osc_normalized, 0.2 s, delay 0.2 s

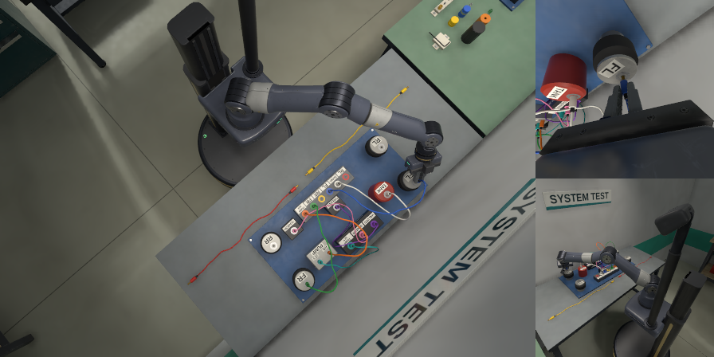R 727 283 129, 51 -25 -82, 45 89 1, 12. Base. Camera 466 -250 1370, -10 10 -99, 68 73 0

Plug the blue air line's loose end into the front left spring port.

[0.000, 0.001, -0.004, 0.000, 0.000, 0.000, 0.99, 0.000, 0.000, 0.000]
